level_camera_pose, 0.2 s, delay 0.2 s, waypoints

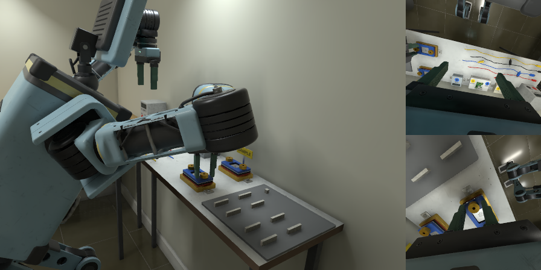R 24 352 766, 1 100 0, -96 1 -27, 37. L -190 119 980, 0 100 0, -54 0 84, 110. Base. Camera 402, 2 29 96, 100 -5 0
R506588442501600500404501473037 L452530495500600500446500584110 B500500500

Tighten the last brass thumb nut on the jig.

R506588441500600500463500407040
